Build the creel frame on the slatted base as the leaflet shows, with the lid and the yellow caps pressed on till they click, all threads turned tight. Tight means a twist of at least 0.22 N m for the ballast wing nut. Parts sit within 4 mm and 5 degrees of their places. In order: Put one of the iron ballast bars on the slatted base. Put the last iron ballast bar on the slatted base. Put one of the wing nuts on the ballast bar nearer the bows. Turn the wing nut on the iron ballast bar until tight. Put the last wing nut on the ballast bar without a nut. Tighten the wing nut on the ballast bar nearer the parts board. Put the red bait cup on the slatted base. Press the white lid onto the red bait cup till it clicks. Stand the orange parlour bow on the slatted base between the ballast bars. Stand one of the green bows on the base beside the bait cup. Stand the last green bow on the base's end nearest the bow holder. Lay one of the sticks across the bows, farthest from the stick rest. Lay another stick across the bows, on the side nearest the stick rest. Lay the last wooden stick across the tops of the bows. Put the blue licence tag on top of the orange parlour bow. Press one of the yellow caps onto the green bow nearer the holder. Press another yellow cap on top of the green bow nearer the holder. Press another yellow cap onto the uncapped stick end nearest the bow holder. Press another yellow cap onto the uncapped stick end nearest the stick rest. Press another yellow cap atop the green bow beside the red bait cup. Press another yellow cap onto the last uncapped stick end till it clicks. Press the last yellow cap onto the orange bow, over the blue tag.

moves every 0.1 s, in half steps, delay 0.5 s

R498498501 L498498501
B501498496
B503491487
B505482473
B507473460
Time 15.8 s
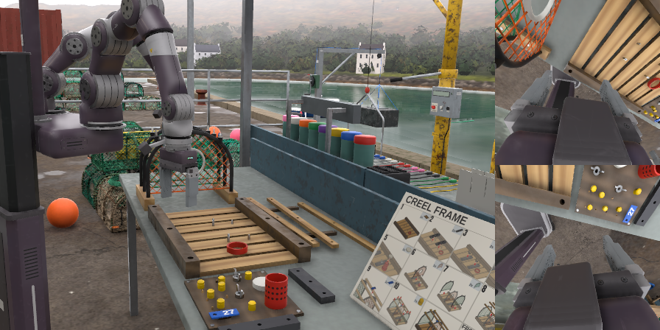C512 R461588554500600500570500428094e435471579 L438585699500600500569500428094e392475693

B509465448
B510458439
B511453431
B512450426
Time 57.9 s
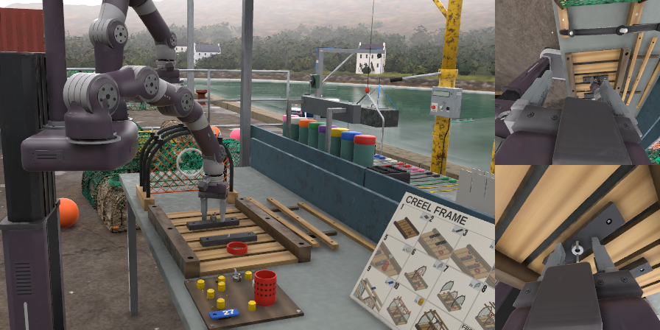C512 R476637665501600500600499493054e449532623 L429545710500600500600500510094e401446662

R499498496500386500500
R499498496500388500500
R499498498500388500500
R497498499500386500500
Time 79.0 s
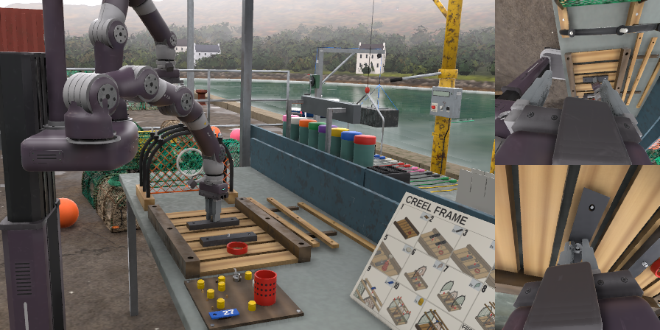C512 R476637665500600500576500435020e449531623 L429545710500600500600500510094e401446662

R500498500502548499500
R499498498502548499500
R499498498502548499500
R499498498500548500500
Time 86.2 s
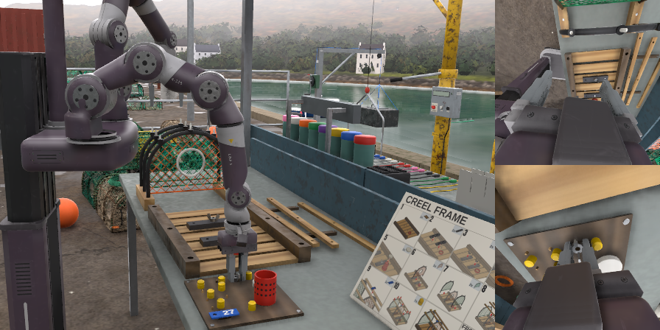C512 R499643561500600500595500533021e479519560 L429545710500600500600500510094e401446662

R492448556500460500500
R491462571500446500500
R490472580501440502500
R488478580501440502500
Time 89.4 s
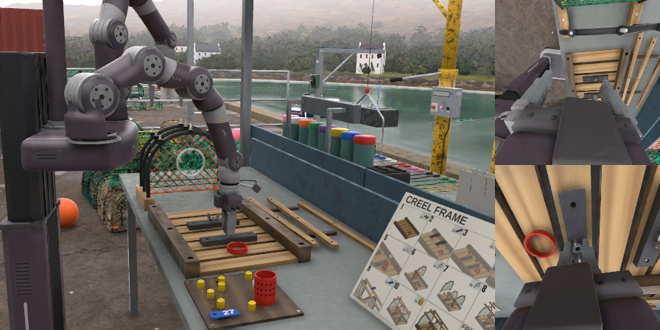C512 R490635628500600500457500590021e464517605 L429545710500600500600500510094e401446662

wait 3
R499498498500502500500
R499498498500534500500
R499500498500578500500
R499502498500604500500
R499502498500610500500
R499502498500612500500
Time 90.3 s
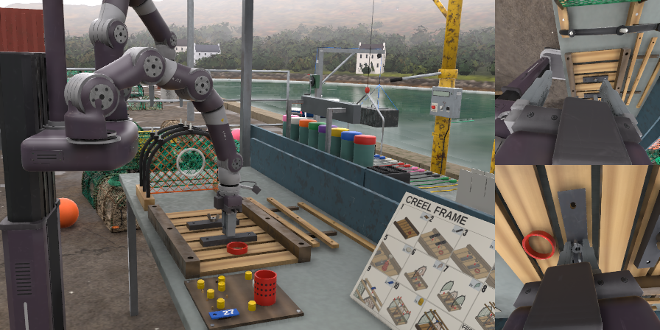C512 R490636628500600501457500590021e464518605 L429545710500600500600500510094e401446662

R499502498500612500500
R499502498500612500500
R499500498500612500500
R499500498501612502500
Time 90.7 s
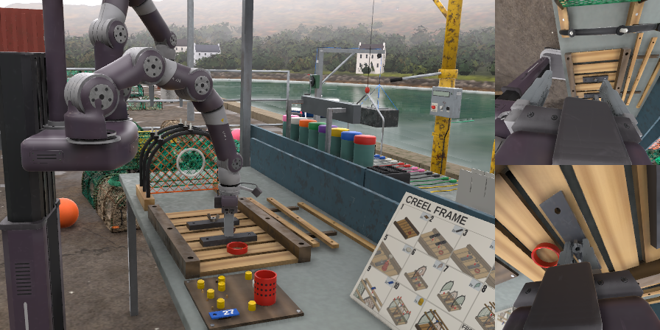C512 R490636628500600501503499600021e464518605 L429545710500600500600500510094e401446662

R499500498501612502500
R499502498498612501500
R499502498498612501500
R499500498500612500500
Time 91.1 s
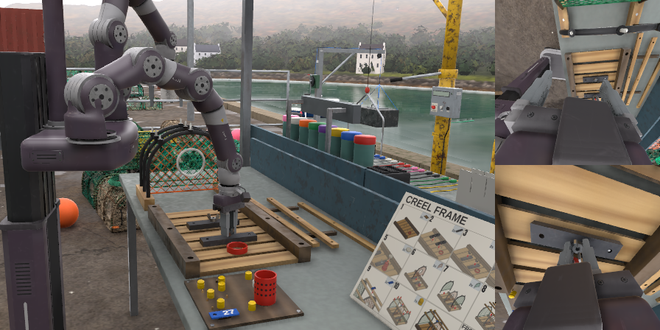C512 R490636628500600501576499565021e464518605 L429545710500600500600500510094e401446662

R499500498500612500500
R499500498500612500500
R499502498500614500500
R499502498500612500500
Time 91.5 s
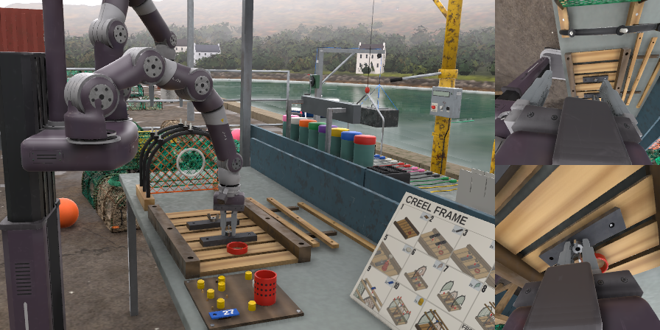C512 R490636628500600500599500488021e464518605 L429545710500600500600500510094e401446662

R499500498500612500500
R499500498500612500500
R499500498500612500500
R499502498500612500500
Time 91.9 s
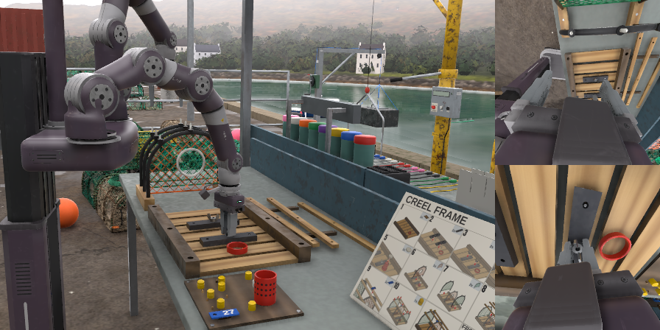C512 R490636628500600500558500419021e464518605 L429545710500600500600500510094e401446662

R499502498500612500500
R499502498500612500500
R499500498500612500500
R499500498500612500500
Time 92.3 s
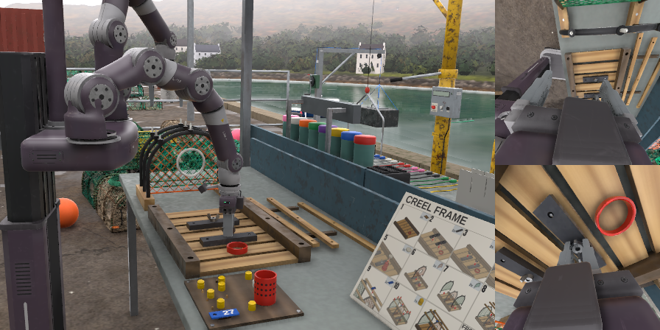C512 R490636628500600500479500402021e464518605 L429545710500600500600500510094e401446662

R499500498500612500500
R499500498500612500500
R499502498500610500500
R499502498501578502500
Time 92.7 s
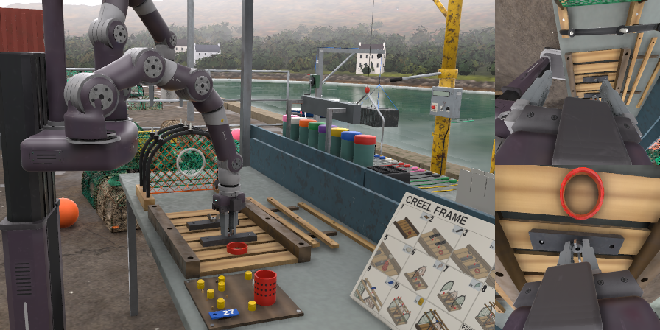C512 R490636628500600501414500449021e464518605 L429545710500600500600500510094e401446662

R499502498501534502500
hold
hold
R499498498500500500500
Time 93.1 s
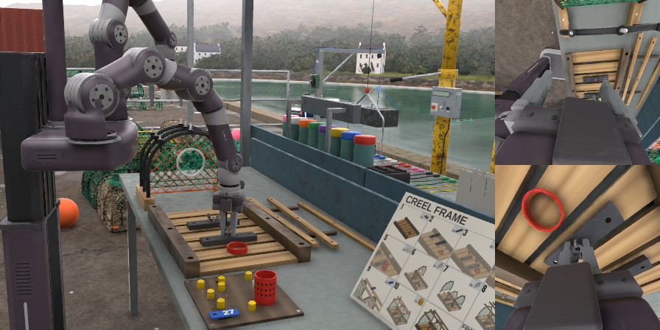C512 R490636628500600501404500530021e464518605 L429545710500600500600500510094e401446662

hold
hold
hold
hold
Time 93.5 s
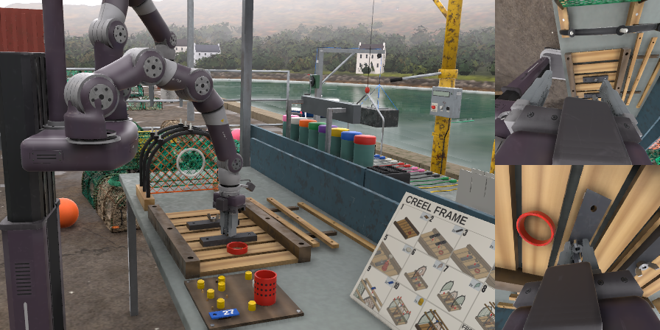C512 R490636628500600501421500561021e464518605 L429545710500600500600500510094e401446662

R499498498500500500533
hold
hold
hold
R497500499500474500500
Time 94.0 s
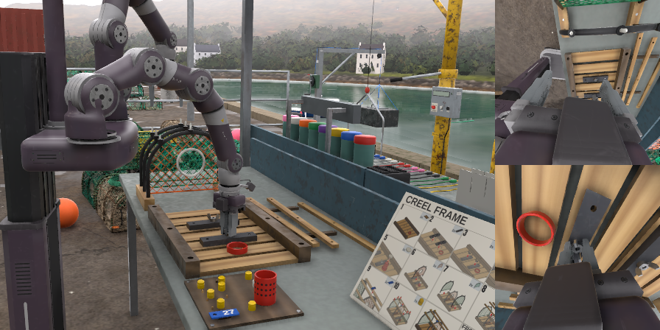C512 R490636628500600501421500562021e464518605 L429545710500600500600500510094e401446662

R497502499500430500500
R497502499500398500500
R499500498500388500500
R499500498502386499500
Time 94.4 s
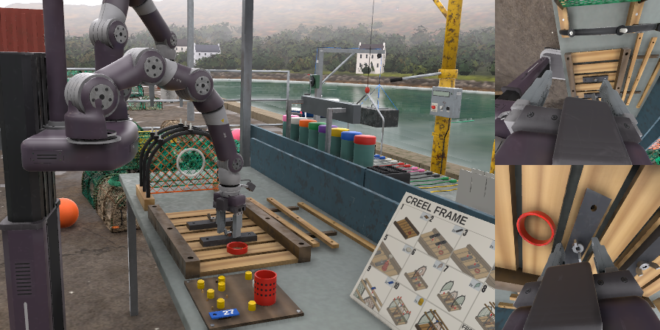C512 R491636628500600501421500562054e464518605 L429545710500600500600500510094e401446662

R497498499502386499500
R497498499500388500500
R499498498500388500500
R499498498500388500500
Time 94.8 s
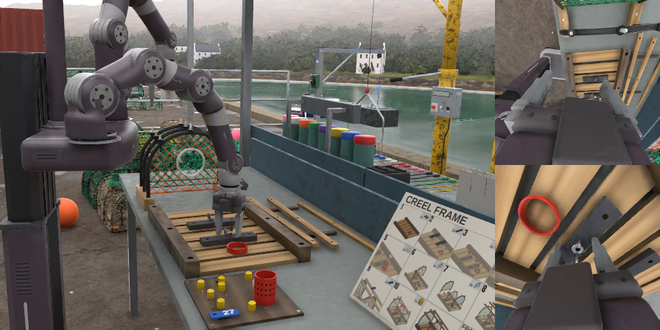C512 R490637628500600500402500522054e464519606 L429545710500600500600500510094e401446662

R499498496500388500500
R497498497500388500500
R499498498501388502500
R499498498501386502500
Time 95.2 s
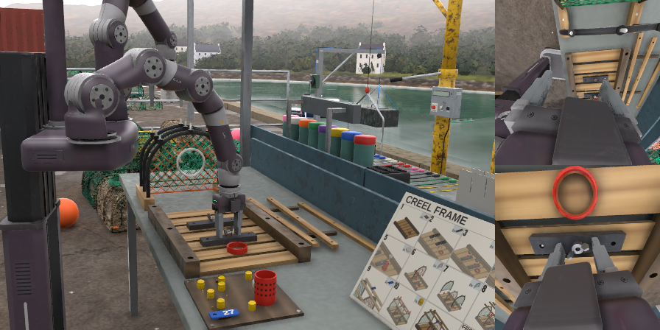C512 R490637628500600500419500442054e464519606 L429545710500600500600500510094e401446662

R499500498502386499500
R497500499502388499500
R497498499500388500500
R499498498500386500500
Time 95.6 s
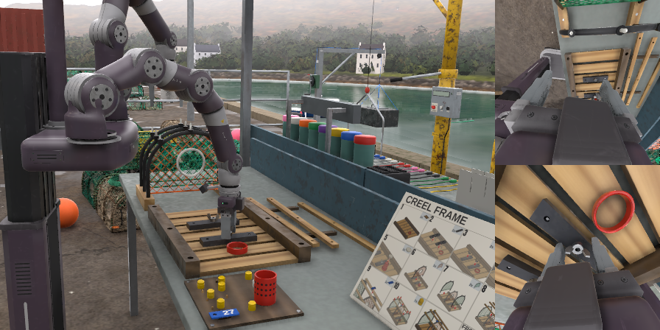C512 R490637628500600500488500401054e464519605 L429545710500600500600500510094e401446662

R499498498502386499500
R499498498502388499500
R497498499500388500500
R497498499500386500500
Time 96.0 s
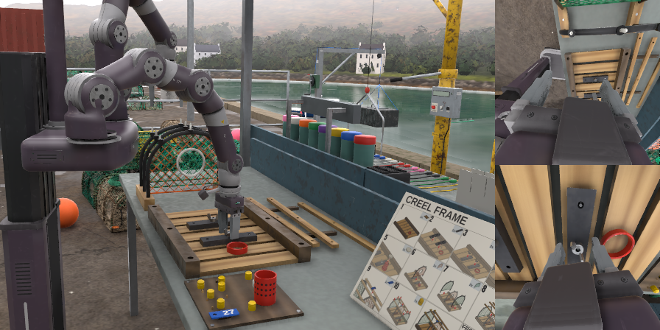C512 R490637628500600501566501425054e464519605 L429545710500600500600500510094e401446662

R499498498502386499500
R499498498502388499500
R499498496501388497500
R499498498501388497500
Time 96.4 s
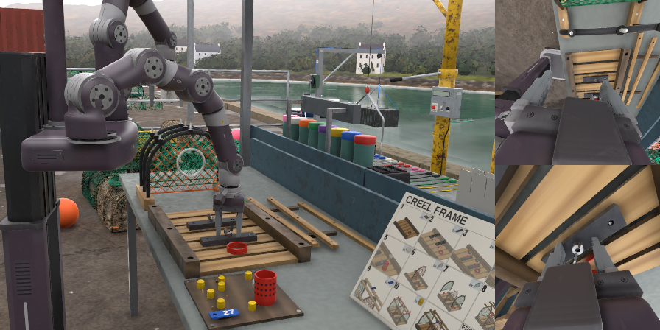C512 R490637628500600501600500499054e464519605 L429545710500600500600500510094e401446662

R499498498500386500500
R497498499500388500500
R497498499500388500500
R499498498502412499460
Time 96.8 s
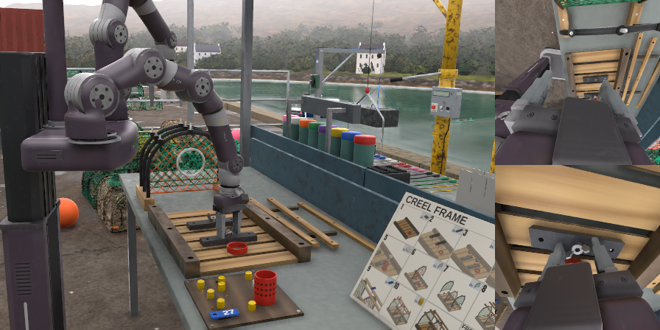C512 R490637628499600500567500574054e464519605 L429545710500600500600500510094e401446662

R499500498502456499460
R499498498500488500464
hold
R497498499500526500500
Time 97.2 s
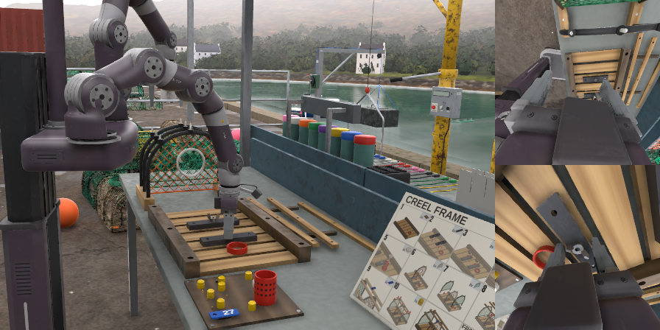C512 R490637628500600500490500600054e464519605 L429545710500600500600500510094e401446662

R497498499500570500500
R497498499500602500500
R497498499500614500500
R497498499500614500500
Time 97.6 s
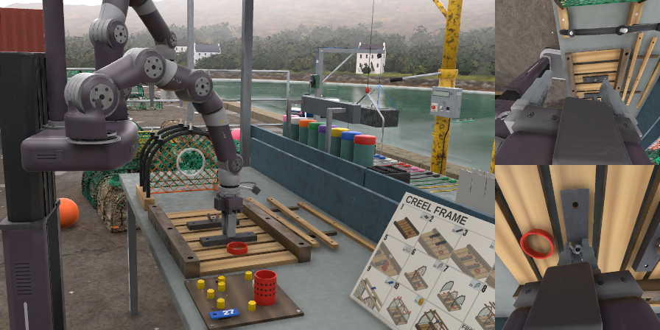C512 R491637628500600500452500588020e464519605 L429545710500600500600500510094e401446662

R497498499500614500500
R497498499500614500500
R497498499498616501500
R497498499498616501500
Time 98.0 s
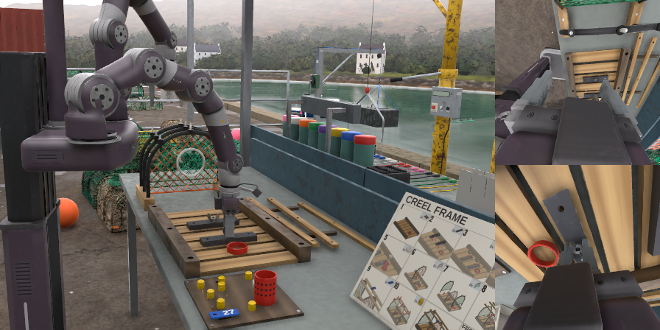C512 R491637628500600500493500600019e464519605 L429545710500600500600500510094e401446662

R497498499500614500500
R498498501500614500500
R498498501500614500500
R498498501500614500500
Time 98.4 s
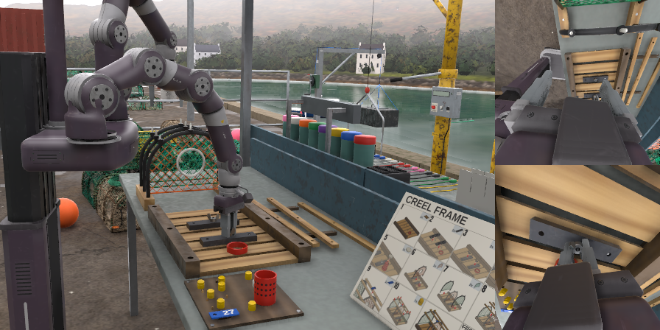C512 R490637628500600501569499572019e464519605 L429545710500600500600500510094e401446662

R498498501500612500500
R500498500500614500500
R500498500500614500500
R500498500500614500500
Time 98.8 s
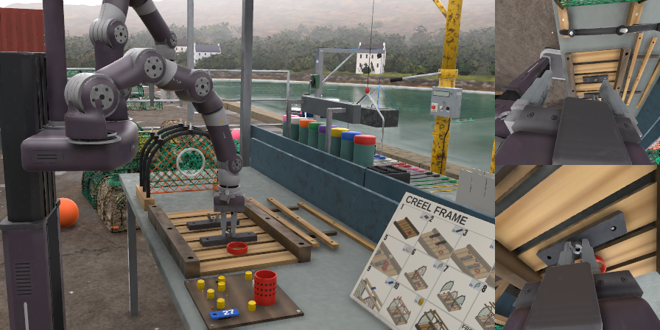C512 R490637628500600500600500497019e464519605 L429545710500600500600500510094e401446662

R500498500500614500500
R499498498500614500500
R499498498500612500500
R499498498500614500500
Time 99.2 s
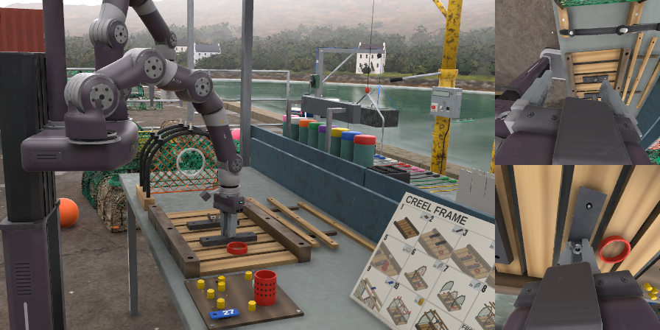C512 R490637628500600500564500424019e464519605 L429545710500600500600500510094e401446662

R499498498500614500500
R499498498498614501500
R499498498498612501500
R499498498500612500500
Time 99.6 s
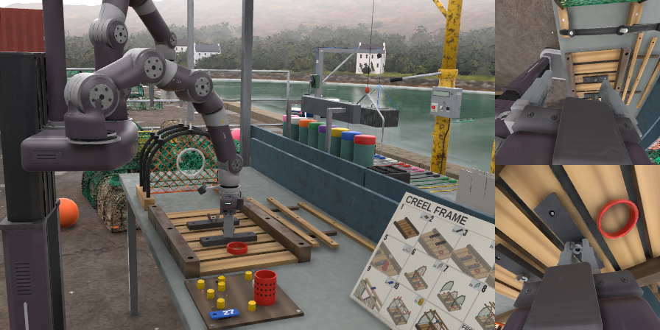C512 R490637628500600500486500401019e464519605 L429545710500600500600500510094e401446662

R499498498500612500500
R499498498500612500500
R499498498500614500500
R499498498500588500500
